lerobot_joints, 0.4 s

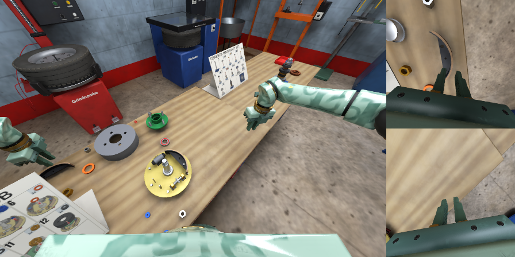R joints 89 43 -102 81 -118 87 4, 535 -283 107, 0 0 -100, 16 -99 0, 16. L joints 77 81 -97 74 -108 77 81, 380 612 73, -1 1 -100, 94 35 0, 22. Torso joints 370. Base. Head 0 50. Camera 132 0 583, 64 0 -77, 0 -100 0
{"right_j1.pos": 89.3, "right_j2.pos": 42.8, "right_j3.pos": -101.6, "right_j4.pos": 80.8, "right_j5.pos": -117.8, "right_j6.pos": 87.3, "right_j7.pos": 4.3, "right_grip.pos": 14, "left_j1.pos": 76.6, "left_j2.pos": 81.0, "left_j3.pos": -96.8, "left_j4.pos": 73.8, "left_j5.pos": -107.9, "left_j6.pos": 76.8, "left_j7.pos": 81.4, "left_grip.pos": 20, "t1.pos": 370.4, "forward.pos": 0.0, "left.pos": 0.0, "turn_left.pos": 0.0, "pan.pos": -0.1, "tilt.pos": 50.0}

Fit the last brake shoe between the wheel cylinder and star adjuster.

{"right_j1.pos": 89.3, "right_j2.pos": 42.9, "right_j3.pos": -101.6, "right_j4.pos": 80.9, "right_j5.pos": -117.8, "right_j6.pos": 87.3, "right_j7.pos": 4.4, "right_grip.pos": 14, "left_j1.pos": 71.0, "left_j2.pos": 76.9, "left_j3.pos": -97.2, "left_j4.pos": 68.0, "left_j5.pos": -103.0, "left_j6.pos": 70.1, "left_j7.pos": 84.3, "left_grip.pos": 20, "t1.pos": 370.4, "forward.pos": 0.0, "left.pos": 0.0, "turn_left.pos": 0.0, "pan.pos": -0.1, "tilt.pos": 50.0}
